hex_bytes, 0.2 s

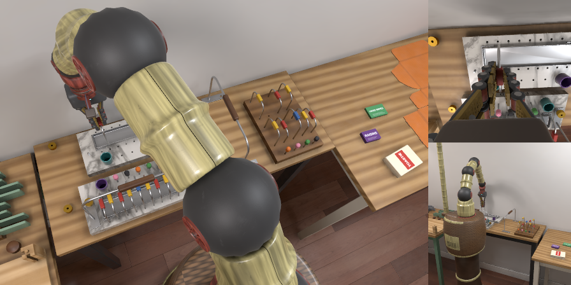R -269 876 504, 1 100 0, 92 -1 40, 11. Base. Camera 1005, 9 89 45, 99 -10 0

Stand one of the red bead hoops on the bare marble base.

81C6EA8A27F9800800FFB800800800
